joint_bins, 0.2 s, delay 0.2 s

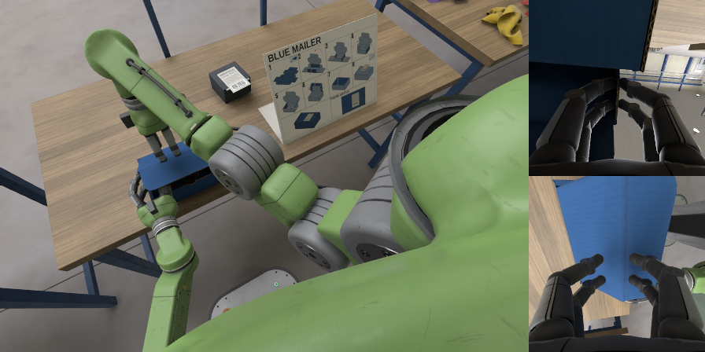R joints -23 20 70 19 68 -154 -90, 531 13 999, -13 0 -99, -99 1 13, 36, tips 18 -26 147, 18 26 147, -18 26 146, -18 -26 147. L joints -29 -28 13 104 -74 -36 9, 519 105 923, 100 4 -9, -4 100 -7, 1, tips 18 9 147, 18 -8 146, -18 -8 147, -18 8 147. Torso joints 726. Base. Camera 88 -29 1553, 40 -22 -89, -48 -88 0

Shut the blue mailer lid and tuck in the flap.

128 128 128 128 128 128 128 73 128 128 128 128 128 128 128 128 128 128 128 128 128 128 128 128 128 128 128 29 128 134 127 128 123 128 128 121 128 128 133 128 128 128 128 128
